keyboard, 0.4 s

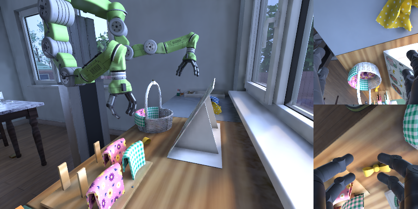R -155 185 613, 2 100 1, 83 -2 56, 38, tips 18 -27 147, 18 27 146, -18 27 146, -18 -27 146. L 218 47 1077, -17 97 -20, 75 0 -66, 126, tips 18 74 147, 18 -74 147, -18 -74 147, -18 74 147. Base. Camera 328, -1 24 97, 100 4 0

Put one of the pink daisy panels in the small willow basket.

R> a3 f4 s66 i1 e17 l1
